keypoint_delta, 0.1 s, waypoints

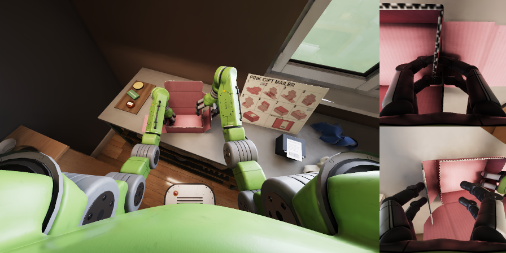R 92 595 432, -21 98 1, -98 -21 2, 68, tips 18 -42 144, 18 42 144, -18 42 144, -18 -43 146. L -149 733 457, 1 100 0, -100 1 2, 0, tips 19 -3 137, 18 -17 142, -18 -8 124, -18 9 124. Base. Head 0 60. Camera 749, 0 87 50, 100 0 0

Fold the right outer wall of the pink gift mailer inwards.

R562490499506501501497499494t500500500i500500500m500500500r500501499 L498499502497500497497500498t499489492i500515494m500509495r500491494 B500500500 E504499
